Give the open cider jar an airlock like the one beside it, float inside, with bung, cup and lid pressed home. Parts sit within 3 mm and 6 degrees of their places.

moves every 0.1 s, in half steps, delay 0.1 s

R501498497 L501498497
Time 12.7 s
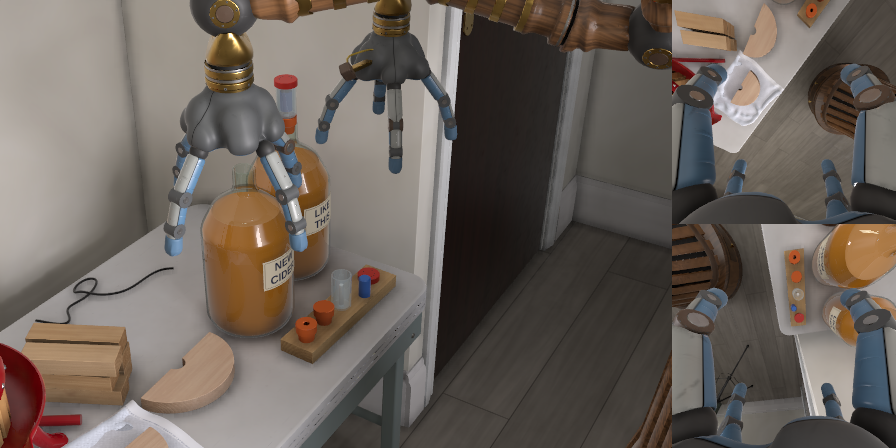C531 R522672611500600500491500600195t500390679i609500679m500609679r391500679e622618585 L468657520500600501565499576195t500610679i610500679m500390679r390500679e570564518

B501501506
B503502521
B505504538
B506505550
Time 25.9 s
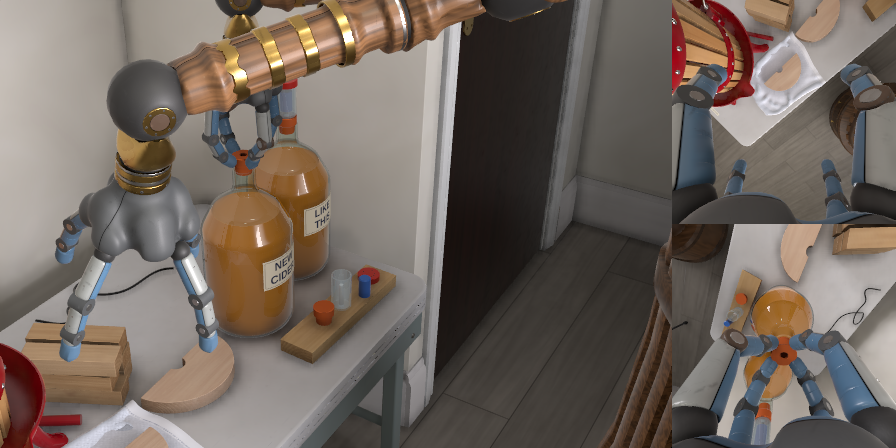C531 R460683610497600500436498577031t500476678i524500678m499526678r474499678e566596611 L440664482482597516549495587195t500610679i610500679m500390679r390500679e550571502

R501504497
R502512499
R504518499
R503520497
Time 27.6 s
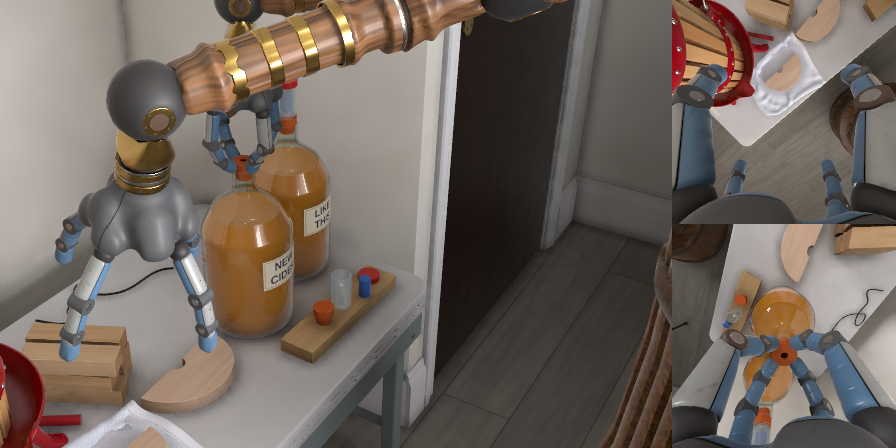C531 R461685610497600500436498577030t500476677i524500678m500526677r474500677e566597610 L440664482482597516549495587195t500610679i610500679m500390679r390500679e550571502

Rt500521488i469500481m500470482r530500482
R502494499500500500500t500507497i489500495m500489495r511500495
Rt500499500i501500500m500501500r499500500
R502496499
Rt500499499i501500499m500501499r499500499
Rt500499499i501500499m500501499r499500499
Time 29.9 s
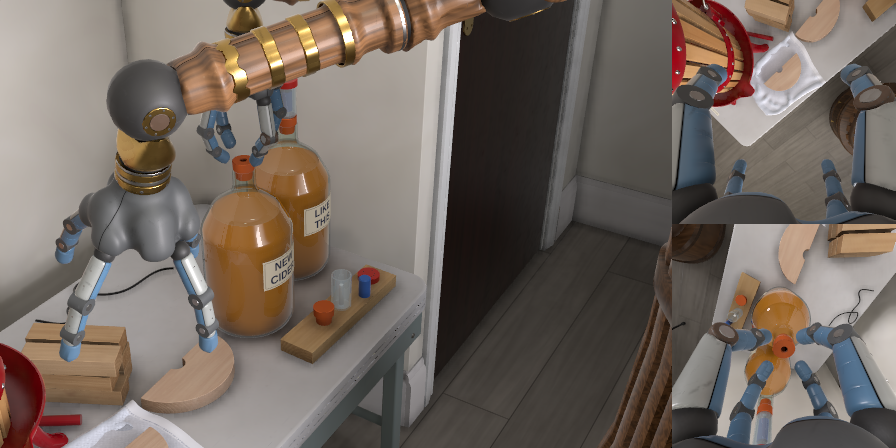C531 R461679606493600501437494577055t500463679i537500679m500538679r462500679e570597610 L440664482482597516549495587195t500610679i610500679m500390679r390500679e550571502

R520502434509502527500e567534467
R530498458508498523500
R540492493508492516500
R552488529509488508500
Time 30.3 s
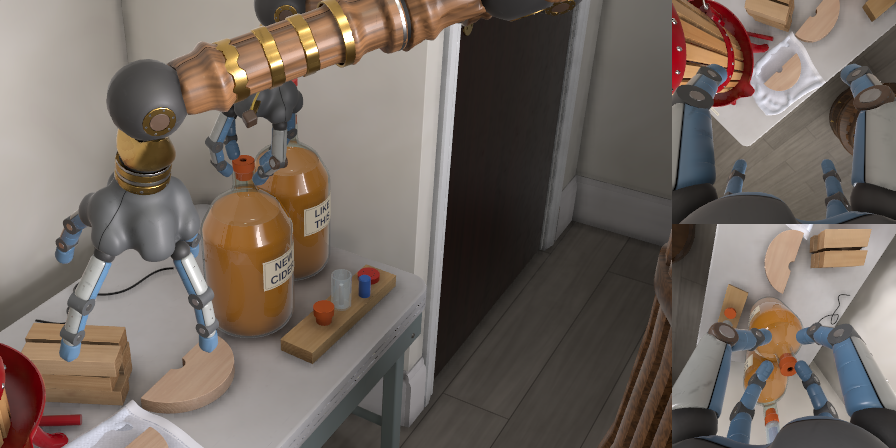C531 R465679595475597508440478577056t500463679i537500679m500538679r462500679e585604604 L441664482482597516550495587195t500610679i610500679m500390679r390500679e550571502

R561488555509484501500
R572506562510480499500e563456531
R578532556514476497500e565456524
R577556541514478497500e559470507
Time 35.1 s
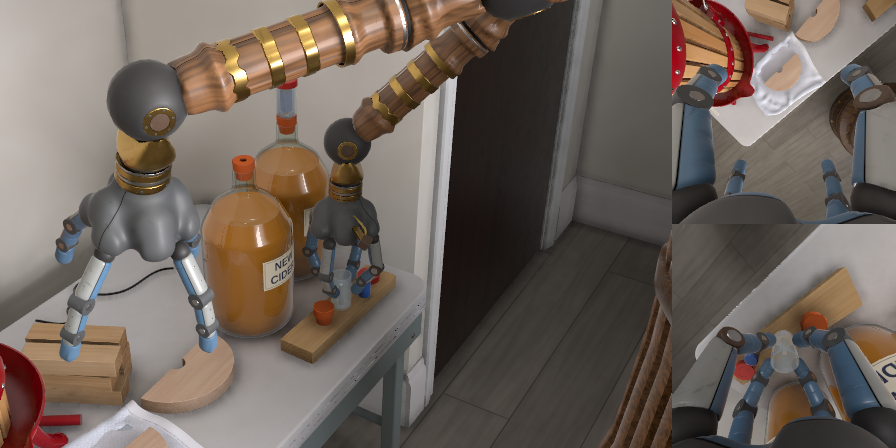C531 R503748610497600496410500544039t500471679i529500679m500530679r470500679e576601607 L441664482482597516549495587195t500610679i610500679m500390679r390500679e550571502

Rt500505500i495500500m500495500r506500500
Rt500500499i499500500m500499500r506500500
Rt500511494i483500491m500483491r516500491
Rt500523486i468500479m500467479r532500479
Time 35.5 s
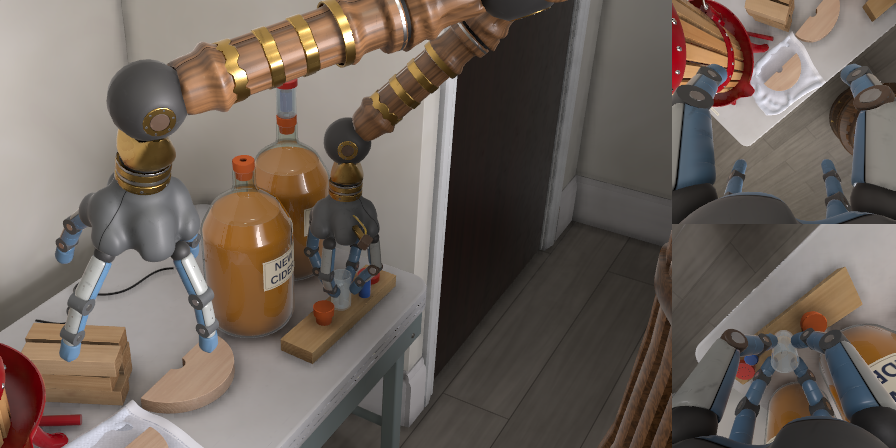C531 R503748610497600496410500544034t500473679i527500680m500527680r474500680e576601607 L441664482482597516549495587195t500610679i610500679m500390679r390500679e550571502

Rt500531480i457500468m500457468r542500467
Rt500530481i458500470m500458470r541500469
Ri459499471r541500470
Rm501459471
hold
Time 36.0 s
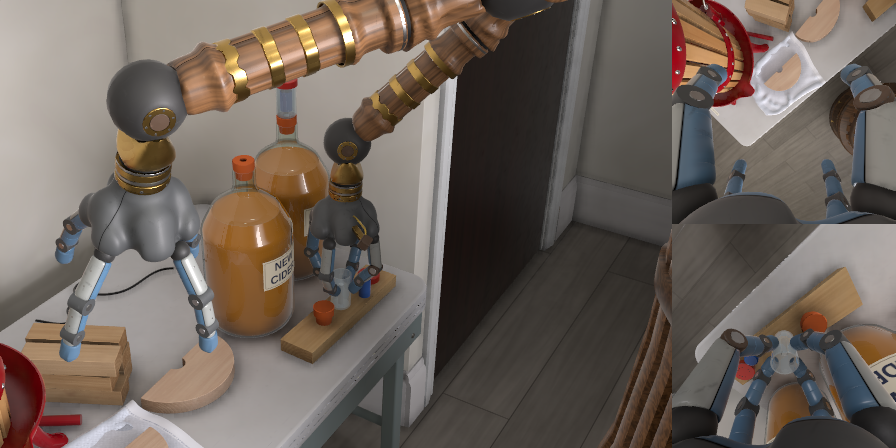C531 R503748610497600496410500544030t500476678i525501678m500525678r476500678e576601607 L441664482482597516549495587195t500610679i610500679m500390679r390500679e550571502

hold
R502494499501500504500
R504490499503500508500
R508484497503500509500
R512478498504500511500
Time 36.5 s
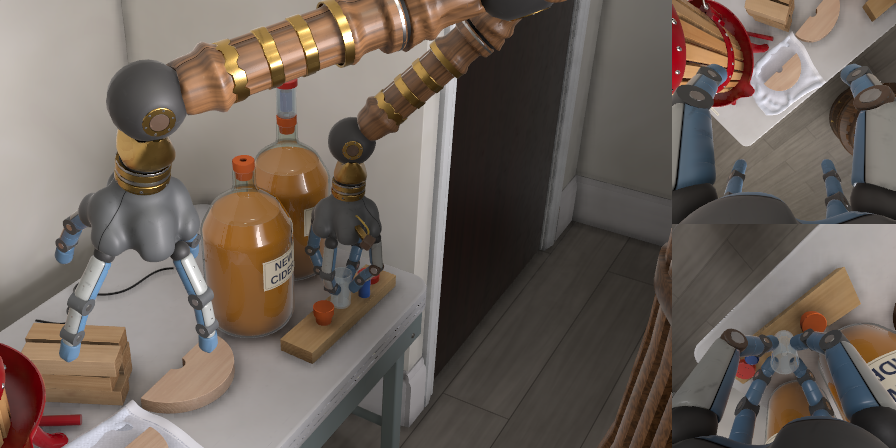C531 R504747610494600497410496544030t500476678i525501678m500525678r476500678e579601607 L440664482482597516550495587195t500610679i610500679m500390679r390500679e550571502

R516464497505500515500
R517448494508502518500
R509438495511504513500e567484505
R497428497514508510500e553488501
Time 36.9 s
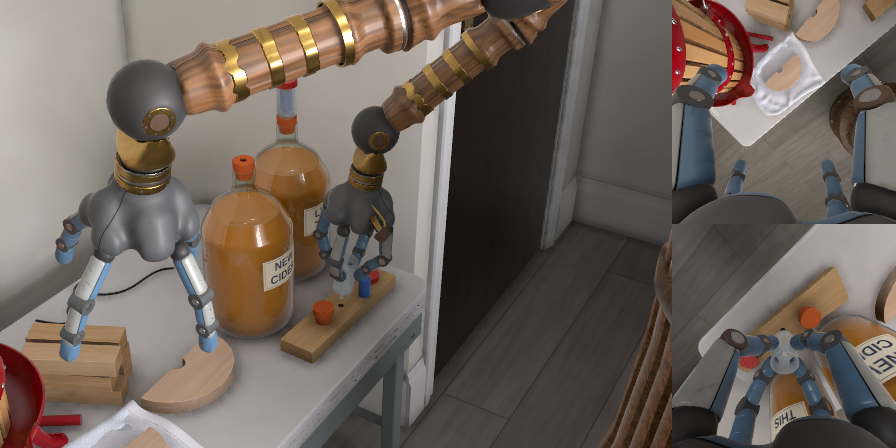C531 R506738609483599502412484544030t500476678i525501678m500525678r476500678e593598609 L441664482482597516550495587195t500610679i610500679m500390679r390500679e550571502

R487416492517514513500e559498486
R480406486518518517500e568510471
R477398482519520519500t500529482i459498471r541501470e563516462
R474396479517524518500e551520457
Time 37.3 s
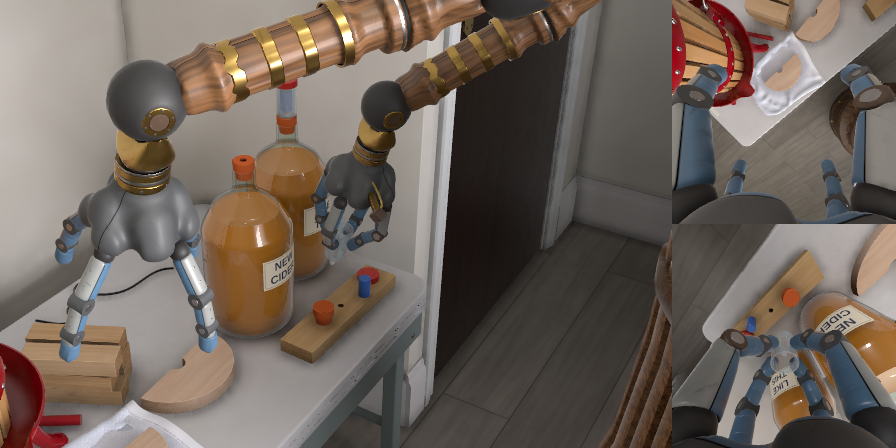C531 R502719608474595517419469550030t500476678i525501678m500525678r476500678e607597606 L440664482482597516549495587195t500610679i610500679m500390679r390500679e549571501

R474396479511528513500e531524460
R471398482507530508500e509526470
R465400489501526502500e483520487
R458402500497522497500e461514503
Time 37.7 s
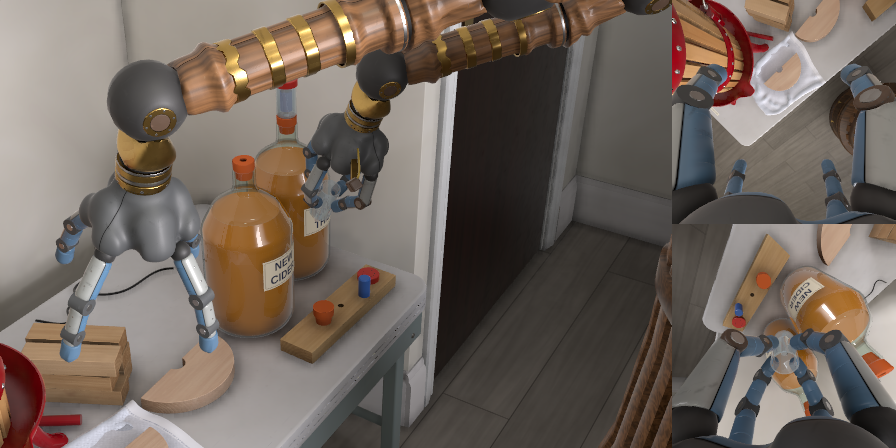C531 R496697605471591529434459563030t500476678i525500678m500525678r476500678e616601598 L441664481482597516549495587195t500610679i610500679m500390679r390500679e549571501

R446406508489516491500e434510518
R436412511482510485500e410506528
R430420513481506481500e391498535
R429426514478504480500e382486538
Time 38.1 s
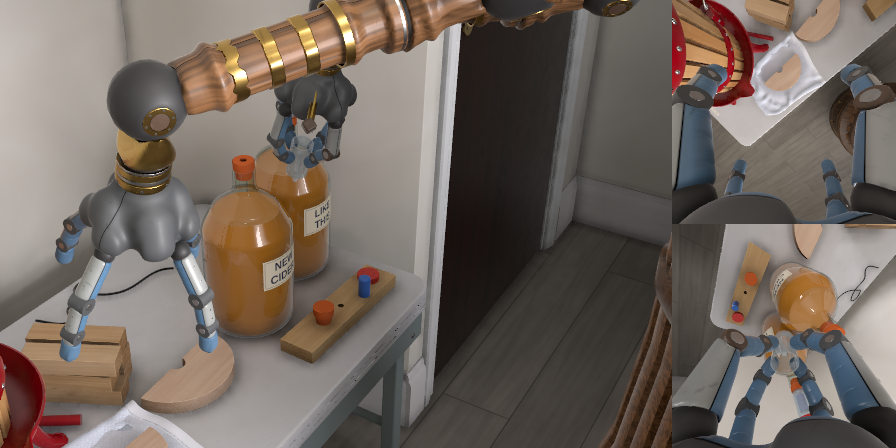C531 R484677607482596522438471573030t500476678i525500678m500525678r476500678e603603601 L441664482482597516550495587195t500610679i610500679m500390679r390500679e550571502

R427430514477502481500e381476540
R427436516477502482500e383466540
R436454515479500488500
R448474515484498495500
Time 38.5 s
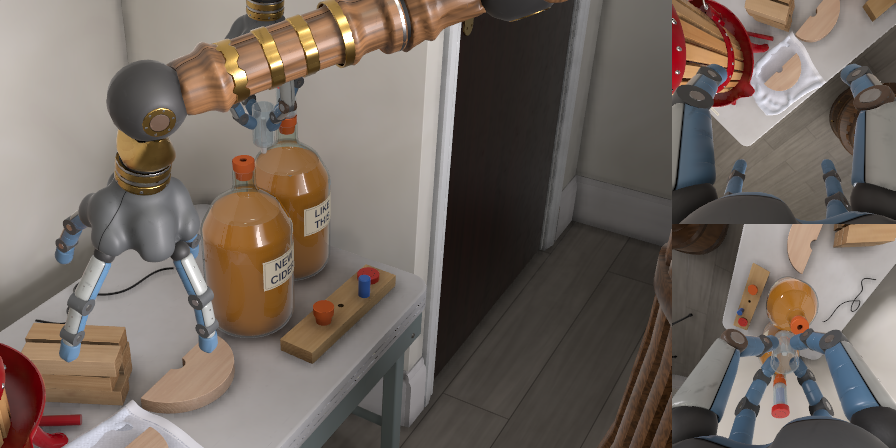C531 R468663610496600505437494578030t500476678i525500678m500525678r476500678e578598610 L440664482482597516549495587195t500610679i610500679m500390679r390500679e550571502

R468494511490498501500
R482504510495498504500
R493504504
hold
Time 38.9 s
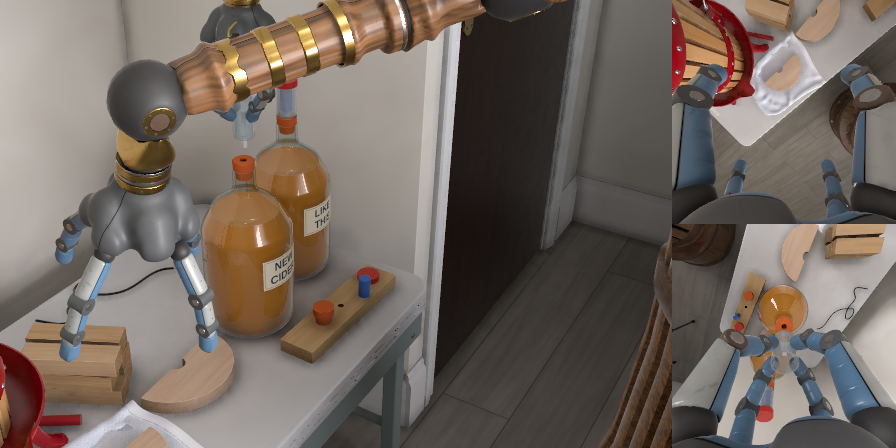C531 R461663613497600497436500577030t500476678i525500678m500525678r476500678e568595612 L441664482482597516549495587195t500610679i610500679m500390679r390500679e550571502

R502498499501500504500
hold
hold
Ri459498471m502459471r541501469
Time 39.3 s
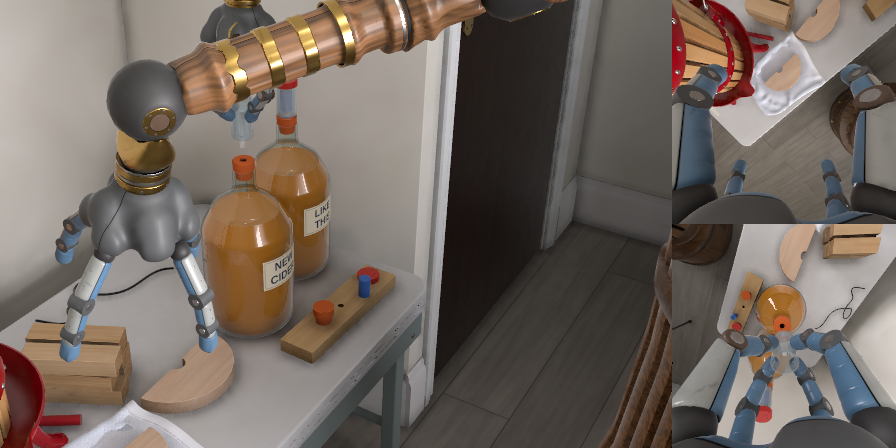C531 R461663613496600498436499577030t500476678i525500678m500525678r476500678e569595612 L441664482482597516549495587195t500610679i610500679m500390679r390500679e550571502

hold
R503498497
hold
hold
hold
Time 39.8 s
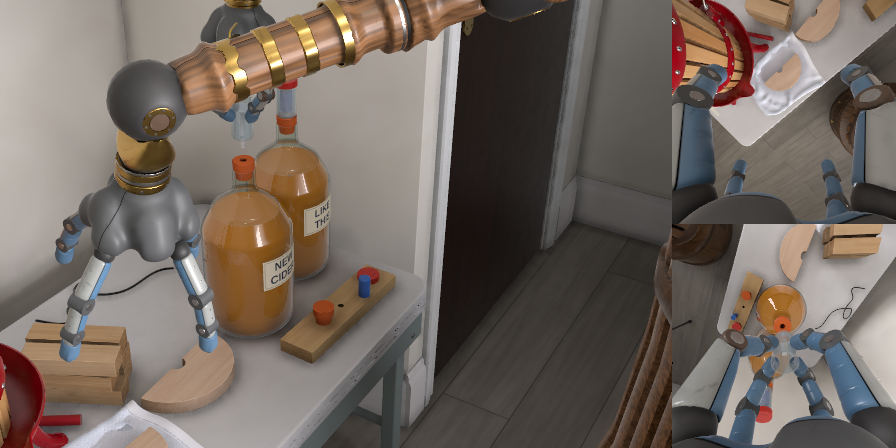C531 R461663613496600498436499577030t500476678i525500678m501525678r476500678e569595612 L440664482482597516549495587195t500610679i610500679m500390679r390500679e550571502

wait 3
R503504490499500498500
R502510482
R502516482499500498500
R502518489
R503516495
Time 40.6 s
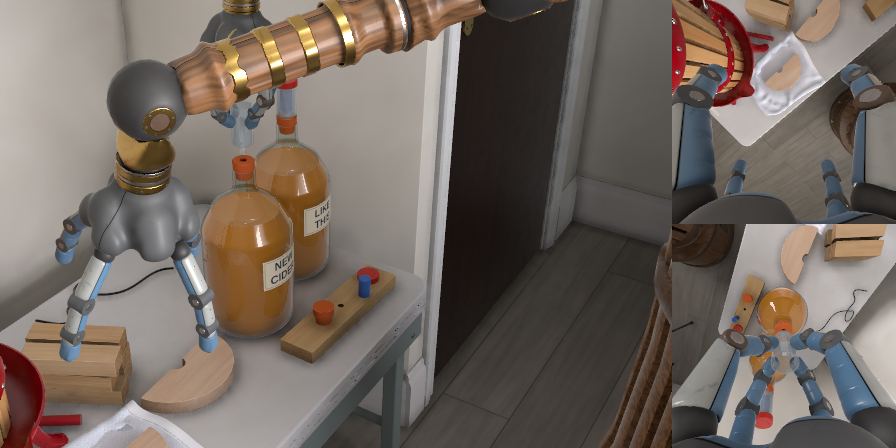C531 R461665610497600497436500577030t500476678i525500678m501525678r476500678e568596611 L440664482482597516549495587195t500610679i610500679m500390679r390500679e550571502

R503512497
R502506499
hold
hold
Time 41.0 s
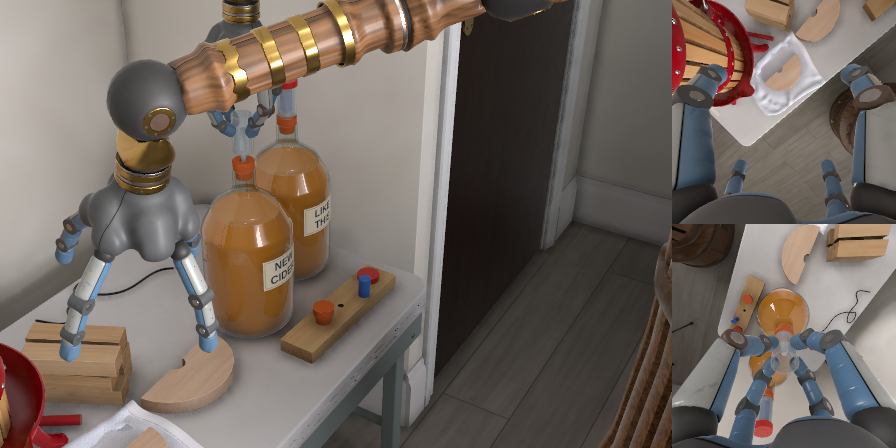C531 R461668610497600497436500577030t500476678i525500678m501525678r476500678e568597610 L441664482482597516549495587195t500610679i610500679m500390679r390500679e550571502

R503498497
hold
R501506497
R501514497
R504520499
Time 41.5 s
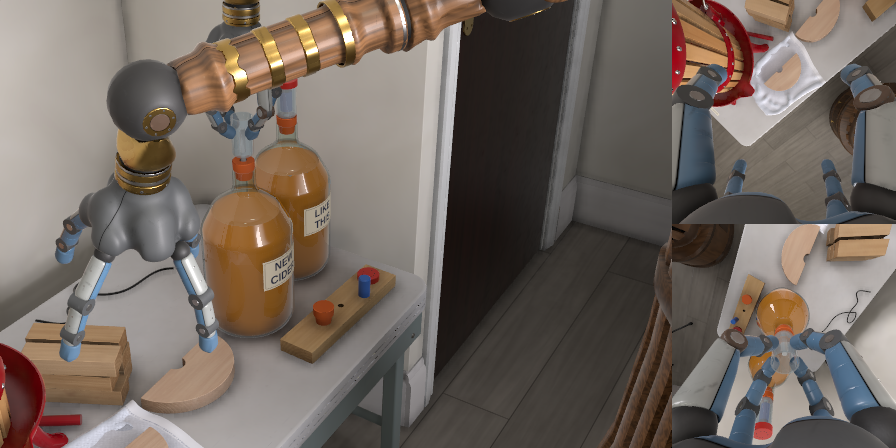C531 R461670610497600497436500577030t500476678i525500678m501525678r476500678e568598610 L441664482482597516549495587195t500610679i610500679m500390679r390500679e550571502

R506520498
R505518496
R505524496
R505522496499500498500i458500471m499458471r540499471
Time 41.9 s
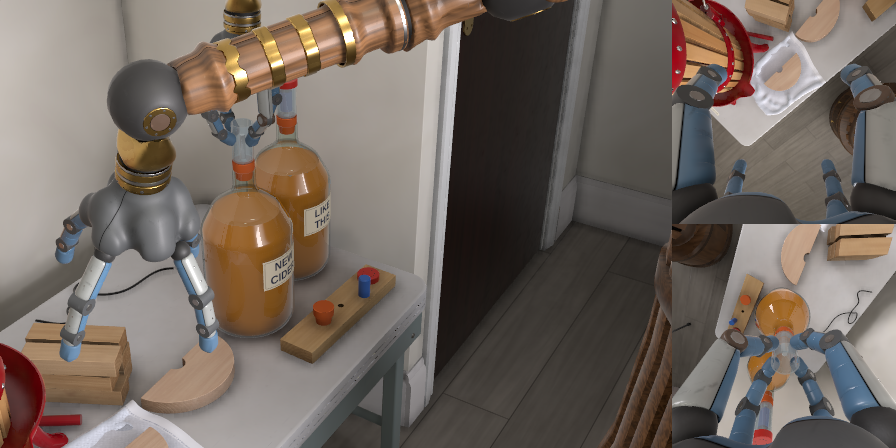C531 R461672610496600497436500577029t500477677i526500678m501526678r476501677e568599609 L441664481482597516549495587195t500610679i610500679m500390679r390500679e550571502

hold
hold
hold
hold
R505514496
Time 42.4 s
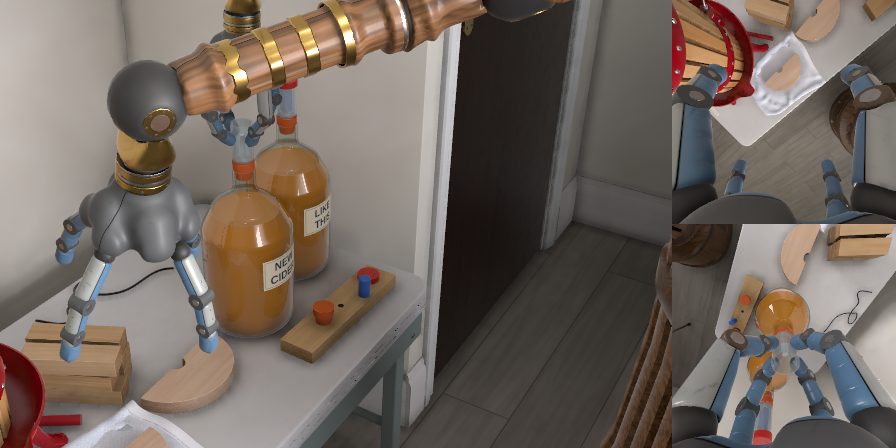C531 R461672610496600497436500577029t500477677i526500678m501526678r476501677e568599609 L441664481482597516550495587195t500610679i610500679m500390679r390500679e550571501

R506508498
R504500499
R504494499
hold
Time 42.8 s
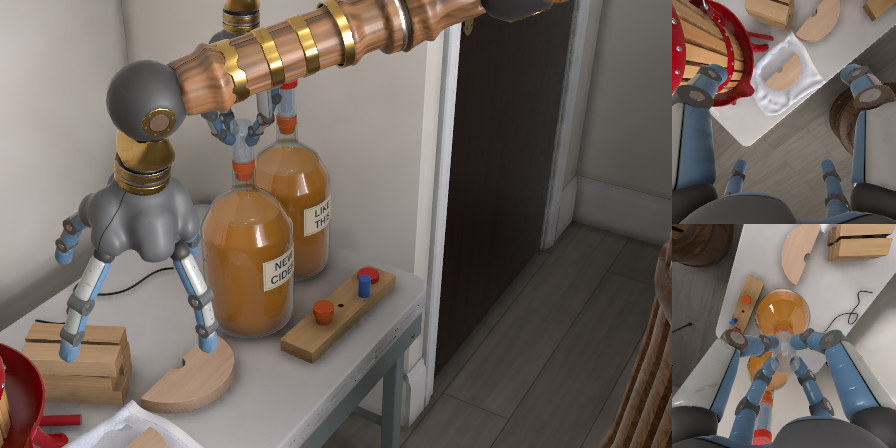C531 R461672610497600497436501577030t500476678i525500678m501525678r476501678e568598609 L440664482482597516549495587195t500610679i610500679m500390679r390500679e550571502

hold
Rt500522487i467500480m499467480r532500480
Rt500508496i488500494m500488494r512500494
Rt500499500i500499500m500499500r499500500
Rt500499500i501500500m500501500
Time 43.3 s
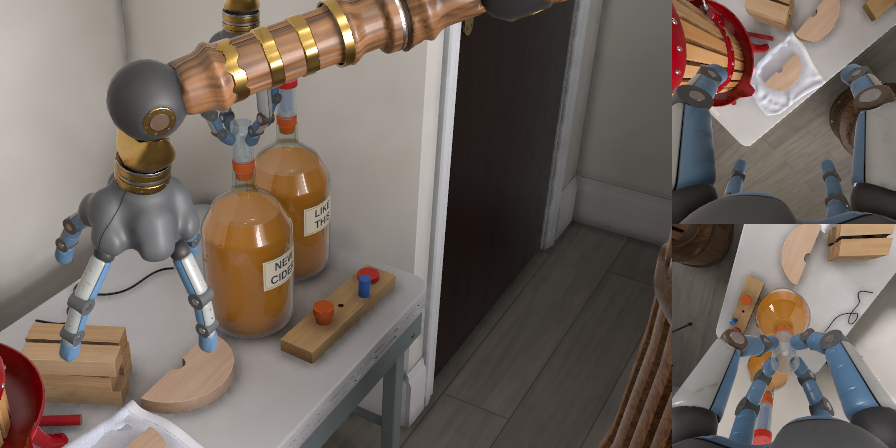C531 R461672610497600497436501577031t500476678i526500678m501526678r476501678e568598609 L440664482482597516549495587195t500610679i610500679m500390679r390500679e550571502

R504496499t500498499i501500499m500501499r499500499
Rt500498499i501500499m500501499r499500499
Rt500494500i504500500m499505500r494500500
Rt500494501i505499500m499506500r493499501
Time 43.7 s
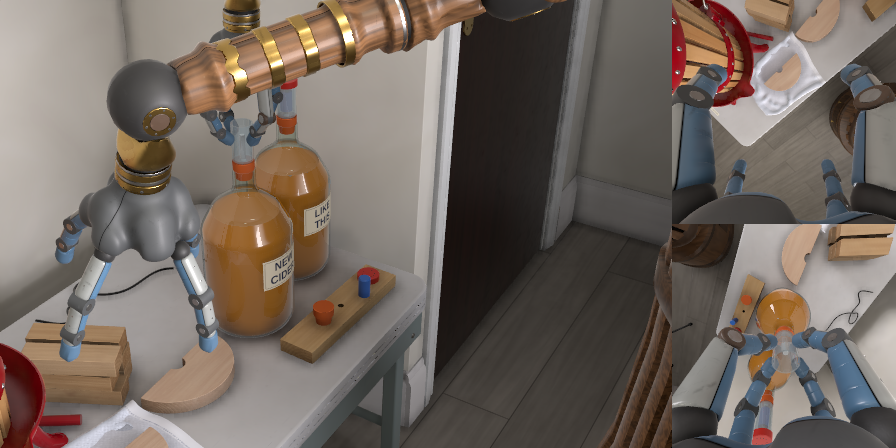C531 R461672610497600497436501577036t500473677i529501678m501529678r474501678e568598609 L441664482482597516550495587195t500610679i610500679m500390679r390500679e550571502

hold
Ri502500500m500502500
Rt500499500
Rr499500500
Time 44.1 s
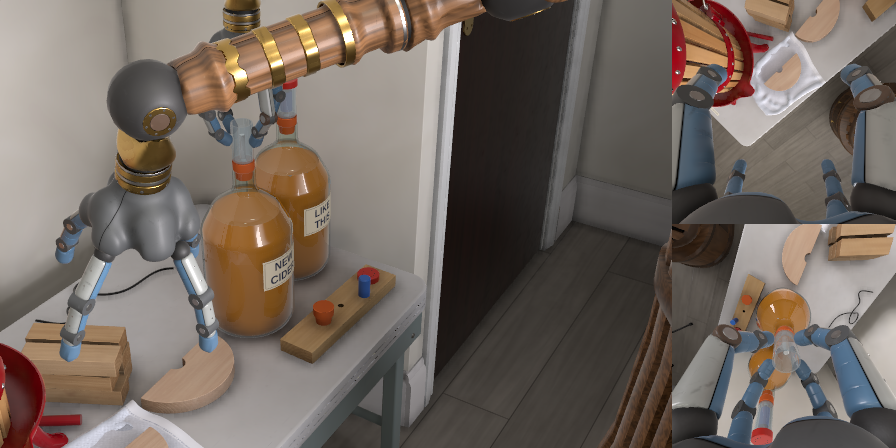C531 R461672610497600497436501577048t500467678i534500678m500534678r467500679e568598609 L441664482482597516550495587195t500610679i610500679m500390679r390500679e550571502

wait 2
R501488497
R501476497
R503462497
R503454497
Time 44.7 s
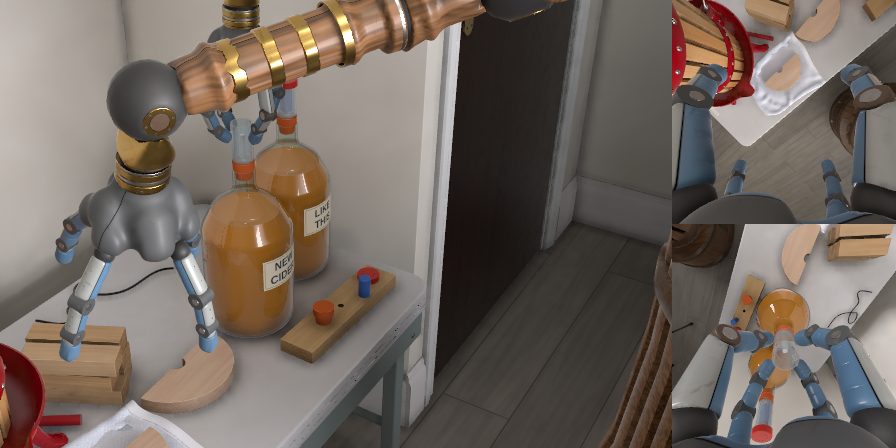C531 R461670610497600497436501577048t500467678i534500678m500534678r466500679e568598610 L440664482482597516549495587195t500610679i610500679m500390679r390500679e550571502

R507458489501500504500
R513468477504502507500
R521484455508504512500
R529498437512506517500t500501500i498500500m500498500r503500500
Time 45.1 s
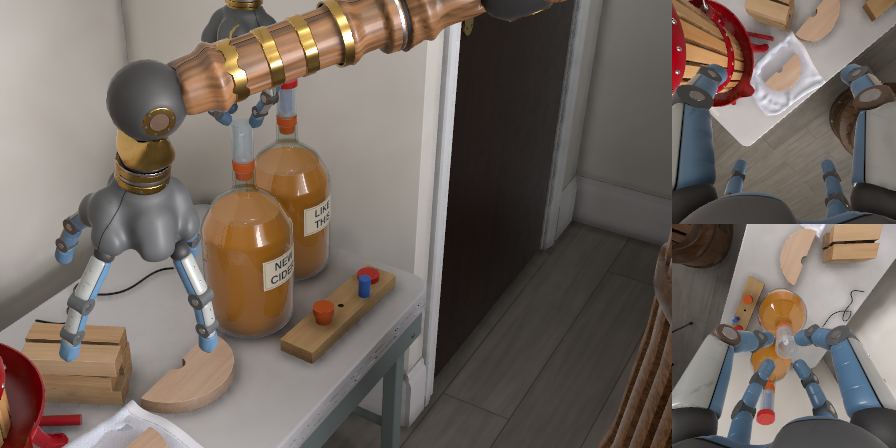C531 R462661608494600499437498577048t500467678i534500678m500534678r466500679e571597611 L440664482482597516549495587195t500610679i610500679m500390679r390500679e550571502

R537508422515508525500t500502500i496500499m500497499r504500499
R544516418515510526500t500511495i483500492m500483493r518500492
R548530431513512525500t500500501i499500500m499500500r501500500e588540443
R552544453511512520500t500508497i488500495m500488495r513500495
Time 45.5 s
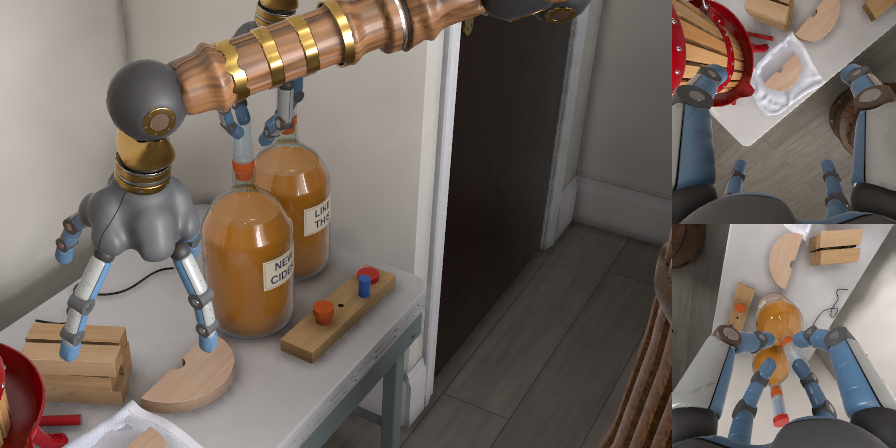C531 R469663593478597510443479580039t500471677i528500676m500529677r473500677e587607600 L441664482482597516550495587195t500610679i610500679m500390679r390500679e550571502

R554560486506512513500t500496503i507500504m500506504r492500504
R555572513503512508500t500504498i495500498m500495498r504500498e571502474
R556580528501514504500t500495502i508500504m500507504r491500504e562494483
R556580534501514502500e551496483
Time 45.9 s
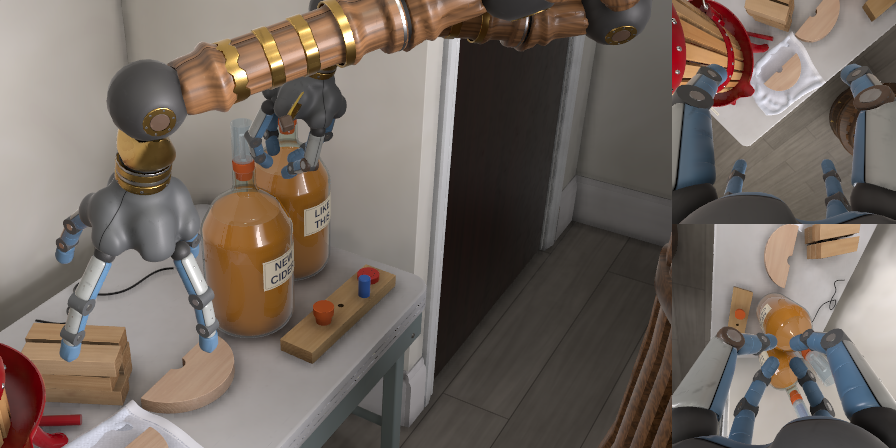C531 R480675589468593518454468583033t500473677i525500676m500525676r476500676e606611591 L441664482482597516550495587195t500610679i610500679m500390679r390500679e550571502

R554580535501514502500t500496502e542498481
R553580537501516502500e533500480
R552580535500516500500e526504476
R551582533500516500500e519508475
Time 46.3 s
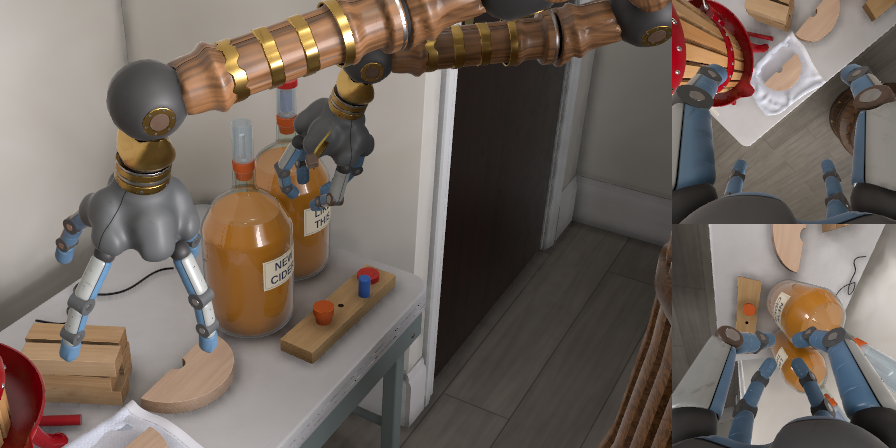C531 R491694597469592523465466587041t500469679i530500679m500530679r470500679e616610587 L441664482482597516549495587195t500610679i610500679m500390679r390500679e550571502

R551582533500518500500e514510474
R551582531499518498500e508512474
R550582529497518499500e503516472
R549582528497520499500e499518471
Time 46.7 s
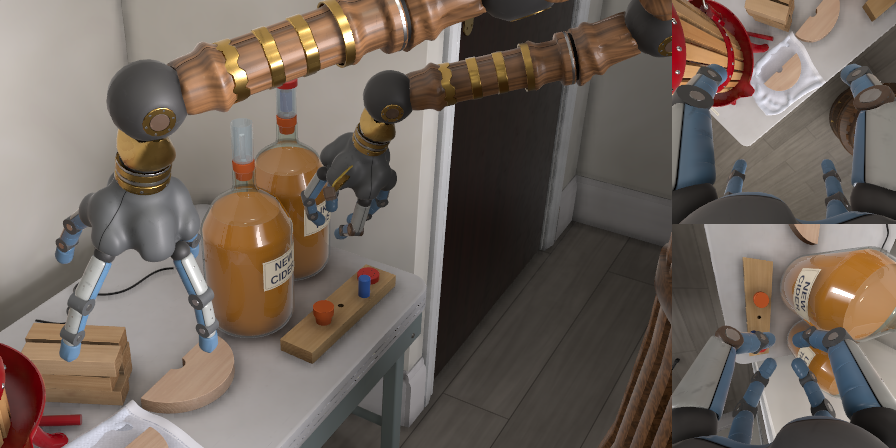C531 R502713605473593526476467591041t500469679i530500679m500530679r470500679e620612581 L441664482482597516549495587195t500610679i610500679m500390679r390500679e550571501

R549578528497520499500e495516474
R544572523497518499500e490516476
R538560519499514498500e489514480
R528544514500512500500e490512484
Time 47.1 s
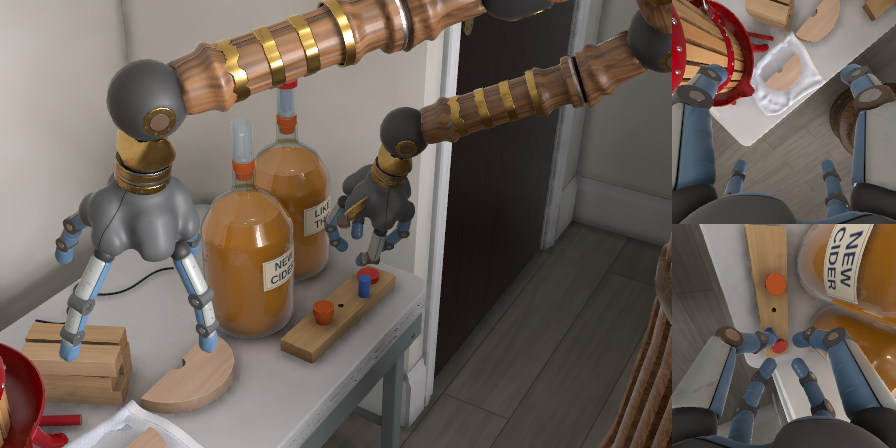C531 R513731611477593528490469595041t500469679i530500679m500530679r470500679e619616575 L441664482482597516550495587195t500610679i610500679m500390679r390500679e550571501

R520530508500508500500
R515518506500506500500
hold
R504500499
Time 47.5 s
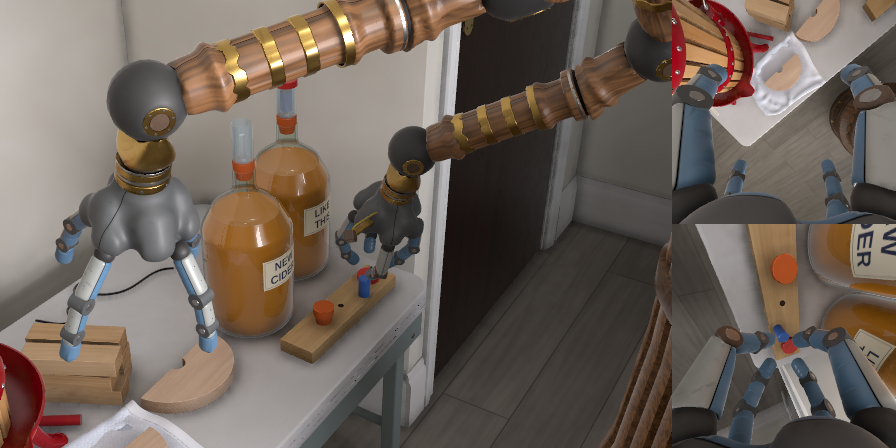C531 R517739614479594529496470595041t500469679i530500679m500530679r470500679e618618572 L441664482482597516549495587195t500610679i610500679m500390679r390500679e550571501

hold
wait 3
R499498498
hold
R500498500
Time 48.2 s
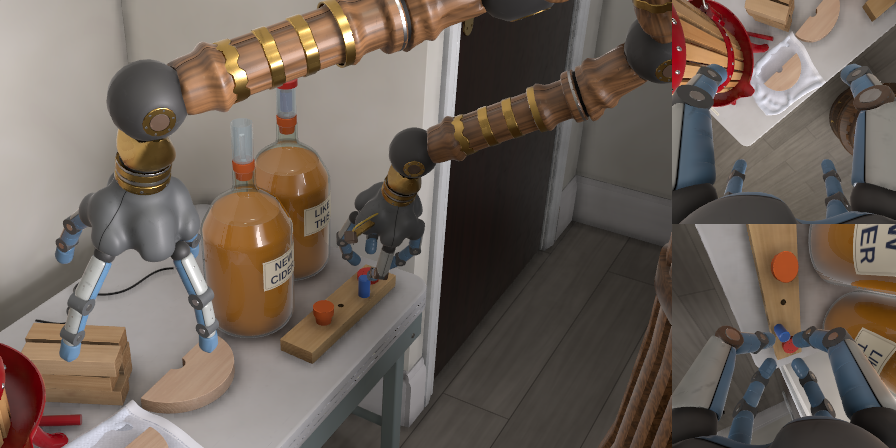C531 R517739614479594529496470595041t500469679i530500679m500530679r470500679e618618571 L441664482482597516549495587195t500610679i610500679m500390679r390500679e550571501

hold
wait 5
R500498500497500499500
R499502503494500496500
R497506505489500493500
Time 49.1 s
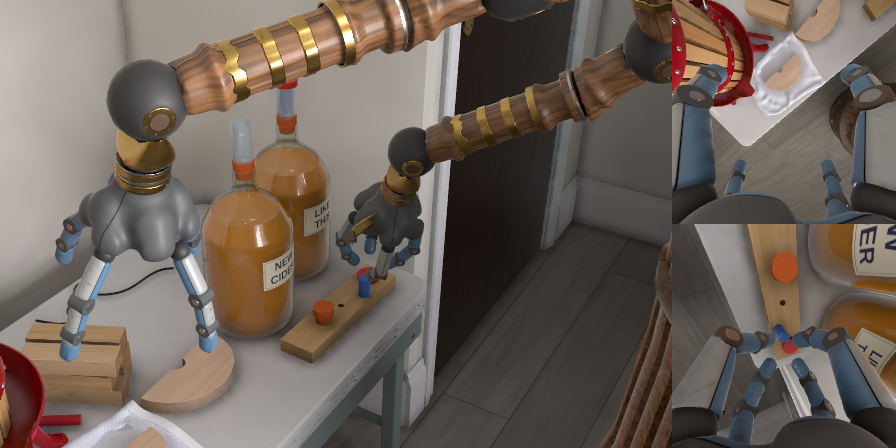C531 R517739614480594528496471595041t500469679i530500679m500530679r470500679e617618572 L441664482482597516549495587195t500610679i610500679m500390679r390500679e550571501

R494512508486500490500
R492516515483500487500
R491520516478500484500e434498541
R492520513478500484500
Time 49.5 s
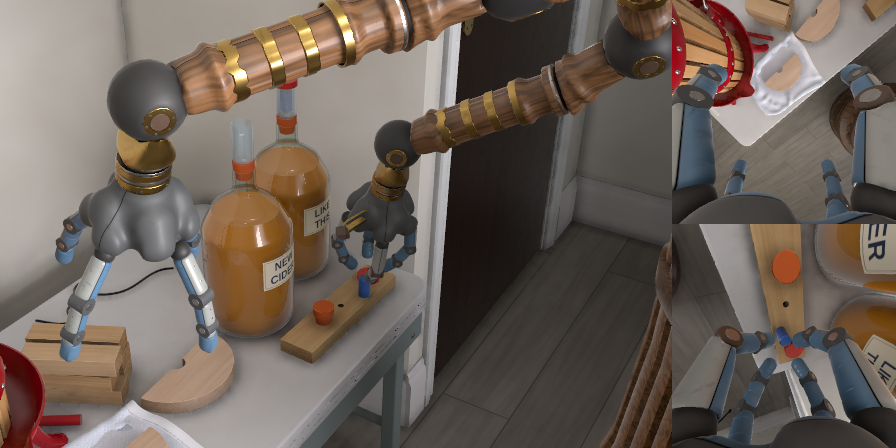C531 R516742616487597518494481598041t500469679i530500679m500530679r470500679e610618577 L441664482482597516549495587195t500610679i610500679m500390679r390500679e550571501

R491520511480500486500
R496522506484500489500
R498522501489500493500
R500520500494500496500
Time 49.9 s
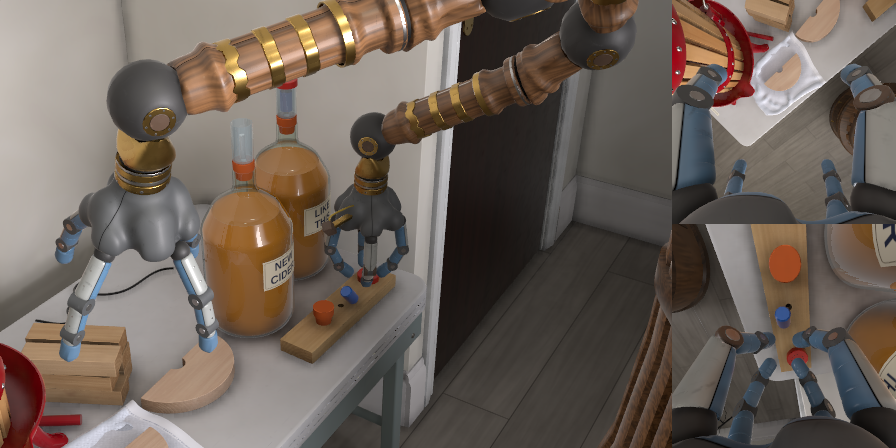C531 R514748618498600503493497600041t500469679i530500679m500530679r470500679e596618584 L440664482482597516549495587195t500610679i610500679m500390679r390500679e550571502

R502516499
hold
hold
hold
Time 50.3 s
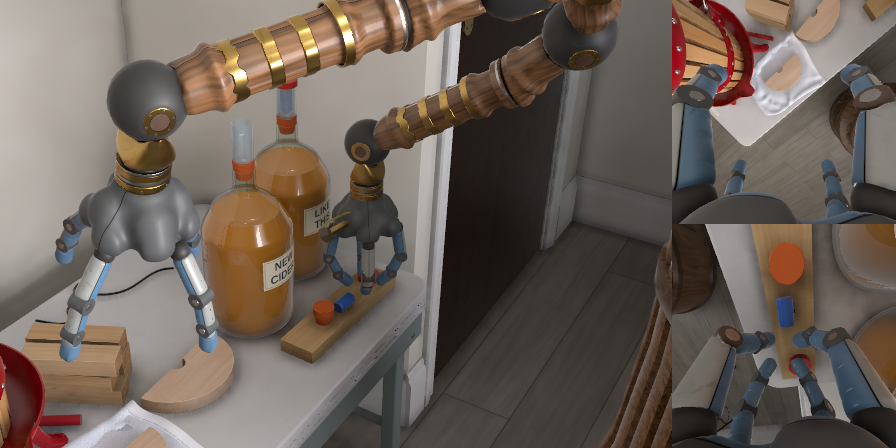C531 R514751618500600500493500600041t500469679i530500679m500530679r470500679e591618584 L441664482482597516549495587195t500610679i610500679m500390679r390500679e550571501

hold
hold
R501488497t500495500i506500500m500506500r494500500
R501476496502500499500
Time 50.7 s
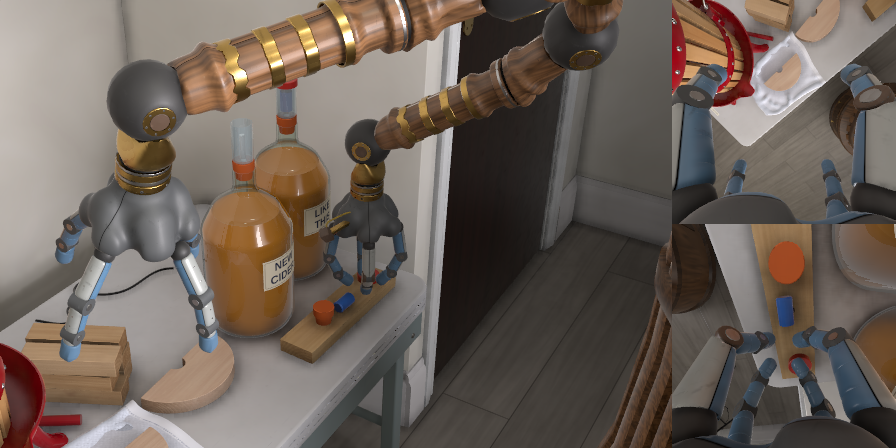C531 R514751618500600500493500600042t500469679i530500679m500530679r470500679e591618584 L441664482482597516549495587195t500610679i610500679m500390679r390500679e550571502

R499462490508498497500
R499456484515498493500r498500500
R493464473521498489500
R488478466526496485500e479506494
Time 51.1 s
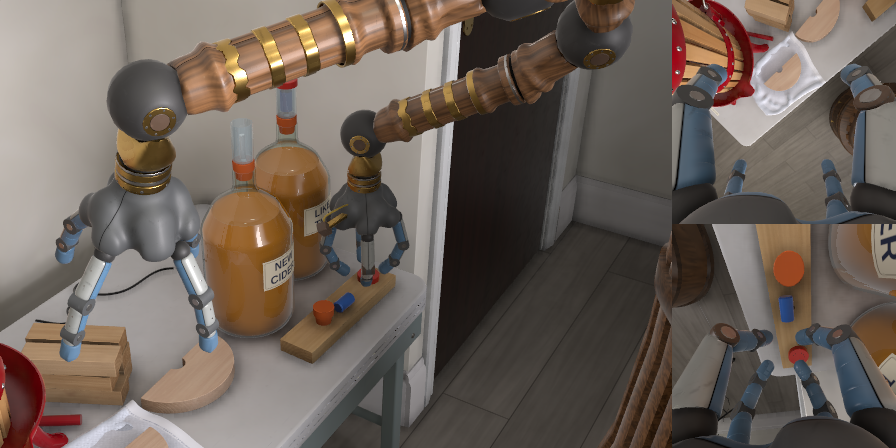C531 R514743616504600508492492599052t500465679i536500679m500536679r464500679e596618584 L441664482482597516549495587195t500610679i610500679m500390679r390500679e550571501

R483490463530496482500e459512491
R480498467532496481500
R479504469532496481500
R480506473528496484500
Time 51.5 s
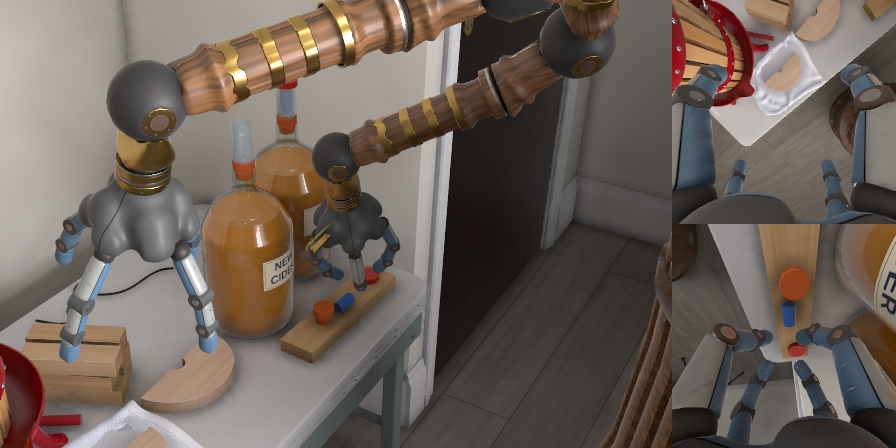C531 R510742610516594530487472595052t500464679i536500679m500536679r464500679e589620581 L440664482482597516549495587195t500610679i610500679m500390679r390500679e550571501

R483508476525496487500
R487506481520496489500
R491504486513498494500
R496502493507500496500
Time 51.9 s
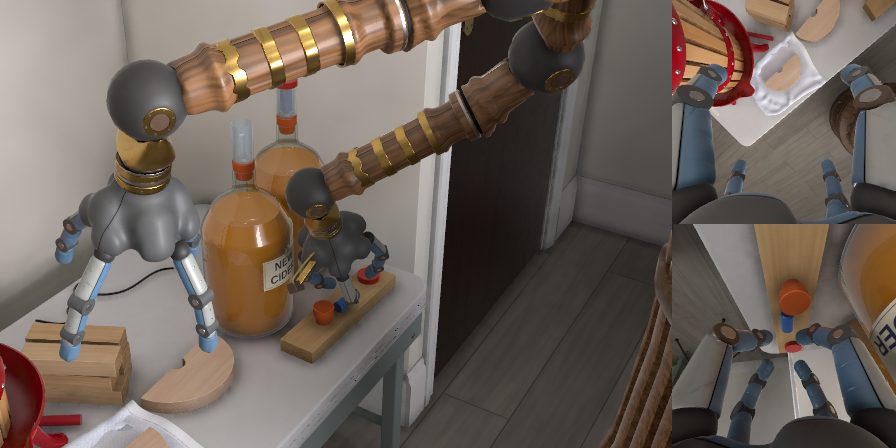C531 R507743606523586545481459589052t500464679i536500679m500536679r464500679e578624575 L440664482482597516550495587195t500610679i610500679m500390679r390500679e550571502

hold
R501498496502498499500
hold
hold
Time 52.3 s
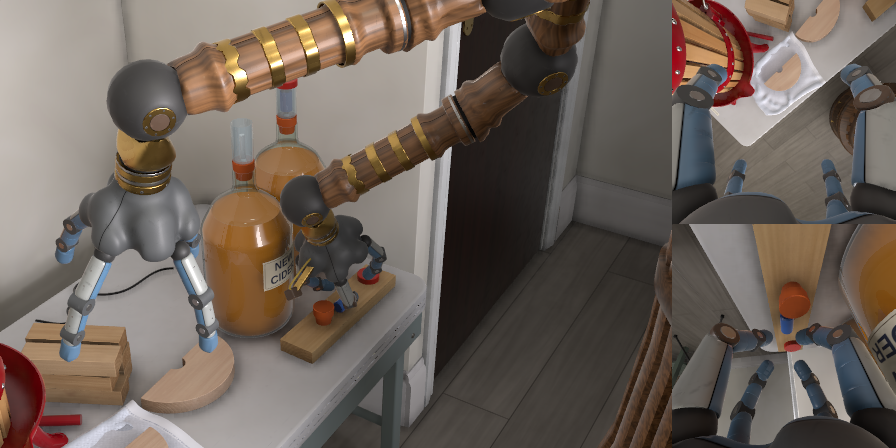C531 R506744605525585547480457588052t500464679i536500679m500536679r464500679e575624574 L441664482482597516549495587195t500610679i610500679m500390679r390500679e550571502

R502498499
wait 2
R501506502
R499516504
R500526506
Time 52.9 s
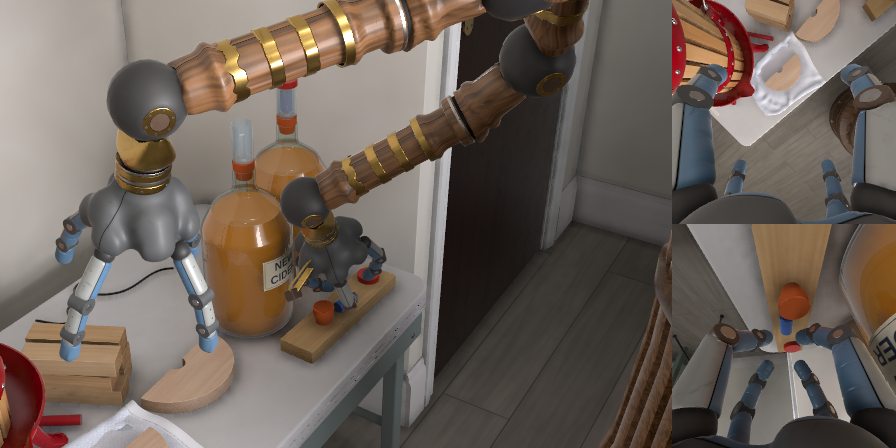C531 R506745606525585547480457588052t500464679i536500679m500536679r464500679e574624573 L441664482482597516549495587195t500610679i610500679m500390679r390500679e550571502

R501534508
R498530507
R499520503
R500514500
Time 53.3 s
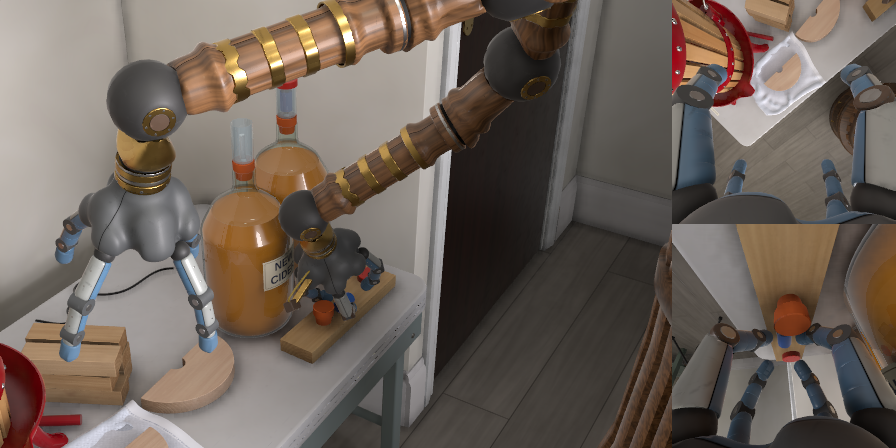C531 R505752608525584547480457588052t500464679i536500679m500536679r464500679e568625571 L440664482482597516549495587195t500610679i610500679m500390679r390500679e550571502

R502512499
R502506499
hold
Rt500498501
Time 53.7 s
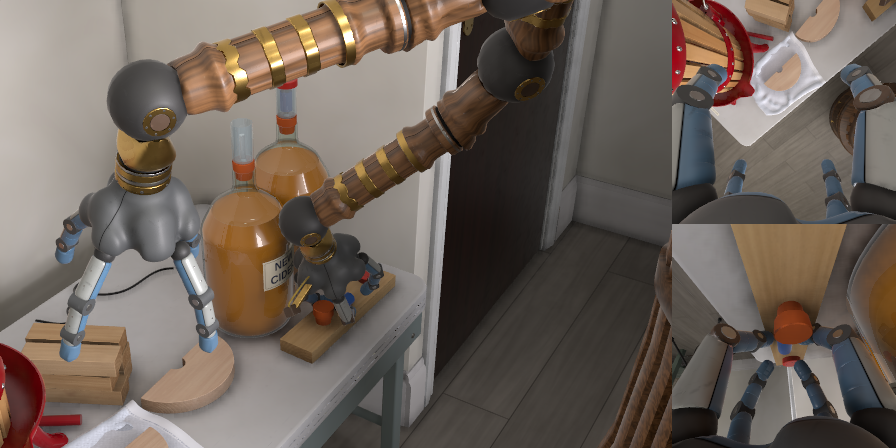C531 R505754608525585547480457588050t500466678i536500679m500536679r464500679e566625570 L441664482482597516550495587195t500610679i610500679m500390679r390500679e550571502

Rt500497501
Rt500497502
Rt500496502
hold
Rt500495502
Rt500500501i498500500m500497500r503500500
